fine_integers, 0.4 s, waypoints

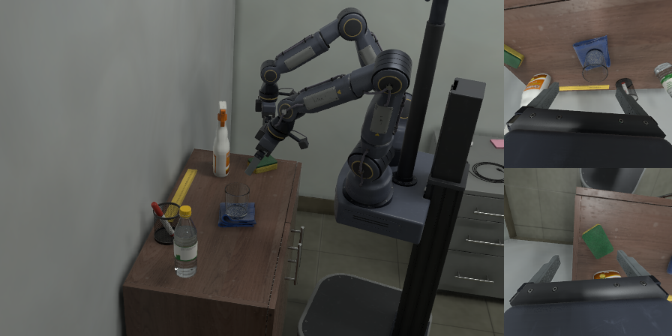R 483 -49 141, 0 0 -100, -41 91 0, 110. L 388 296 211, 44 2 -90, -4 100 0, 110. Camera -158 1779 1124, 30 -81 -51, -92 -38 5
48345,-4899,14145,6560,-30699,-40,11000,38783,29612,21138,-485,26872,109,10963

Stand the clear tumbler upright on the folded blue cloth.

done
